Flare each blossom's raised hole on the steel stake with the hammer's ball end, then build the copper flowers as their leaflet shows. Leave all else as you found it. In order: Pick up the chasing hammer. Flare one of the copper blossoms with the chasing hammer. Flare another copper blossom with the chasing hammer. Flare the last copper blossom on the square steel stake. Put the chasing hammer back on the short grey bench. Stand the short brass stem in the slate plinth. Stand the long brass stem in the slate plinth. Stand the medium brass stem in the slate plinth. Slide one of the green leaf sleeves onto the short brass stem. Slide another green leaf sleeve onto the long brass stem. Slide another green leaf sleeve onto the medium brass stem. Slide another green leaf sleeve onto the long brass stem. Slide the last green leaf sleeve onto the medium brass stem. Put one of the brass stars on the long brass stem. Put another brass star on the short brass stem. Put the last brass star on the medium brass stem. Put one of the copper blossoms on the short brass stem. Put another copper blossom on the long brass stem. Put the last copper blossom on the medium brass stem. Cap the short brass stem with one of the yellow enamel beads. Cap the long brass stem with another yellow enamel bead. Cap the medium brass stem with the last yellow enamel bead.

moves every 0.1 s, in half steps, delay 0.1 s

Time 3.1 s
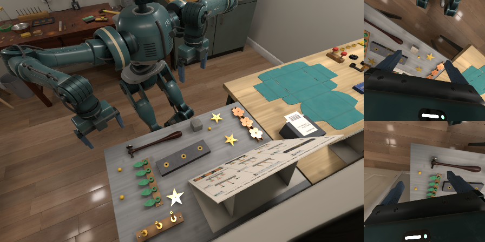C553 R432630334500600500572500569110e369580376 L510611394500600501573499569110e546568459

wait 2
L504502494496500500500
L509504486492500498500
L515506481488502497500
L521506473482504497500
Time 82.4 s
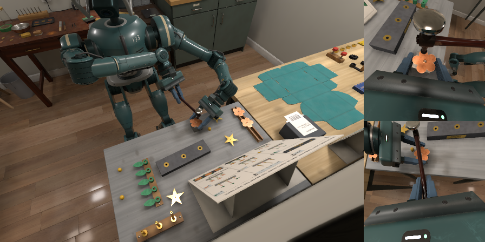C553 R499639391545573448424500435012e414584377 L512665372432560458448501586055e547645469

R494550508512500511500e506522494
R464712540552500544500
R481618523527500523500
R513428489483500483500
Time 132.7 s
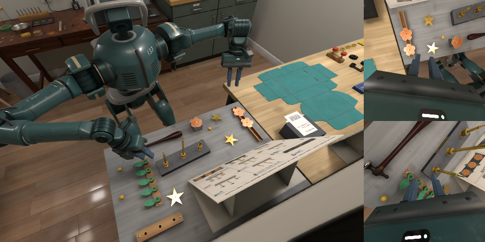C553 R464656326542591505589460480034e366599322 L553629395499594466400500503022e563607483

R478514503549576522500
R480514503541570522500
R482514501533560520500
R488516501523540515500
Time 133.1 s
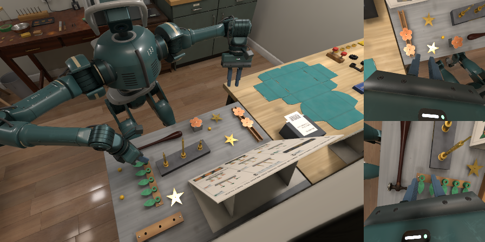C553 R459659327532593517563492422034e366598322 L553629395499594466400500503022e563607483

R494516502514522509500
R496510500506510504500
R498504500502504502500
hold
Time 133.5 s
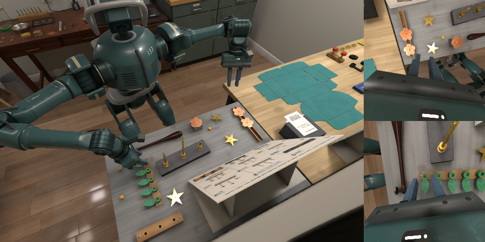C553 R458661327530593520554500416034e367599322 L553629395499594466400500503022e563607483

hold
hold
R502508500500500498496
R504518502
R506532504498498500500
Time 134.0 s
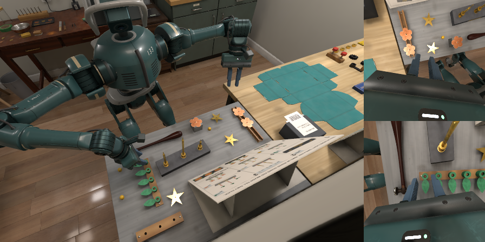C553 R458662327531593520554500416034e367600322 L553629395499594466400500503022e563607483

R506540504498498500500
R506534502
R504520500
R502510502
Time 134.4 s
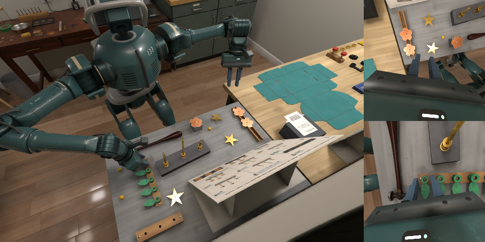C553 R459669328530593519555500416030e369601321 L553629395499594466400500503022e563607483

R500506500500500500480
R500504500
hold
hold
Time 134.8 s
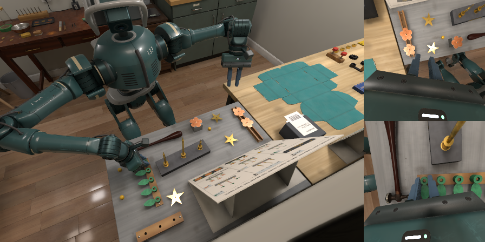C553 R459671328530593519555500416018e369602320 L553629395499594466400500503022e563607483

R500500500
R500494500
R500484502
R496468508500502500500e492484506
R493452518500508502500
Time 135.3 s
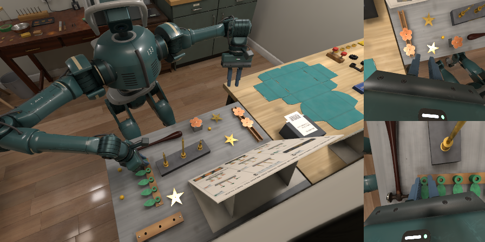C553 R459668328530593519554500416018e368600321 L553629395499594466400500503022e563606483

R500434540502532510500
R513426559503560518500
R535430560501576520500e566424499
R554442551501584520500e596410502
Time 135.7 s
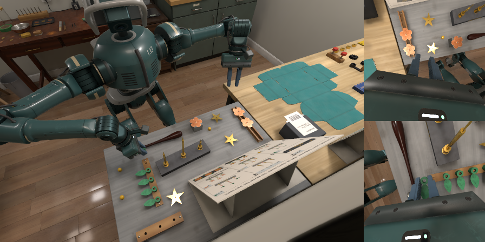C553 R460656336528595512532503405018e370593322 L553629395499594466400500503022e563606483

R570450541501590516500e616410511
R581456534497592512500e625414526
R587462528494594508500e630422542
R591468522492594504500e628434554
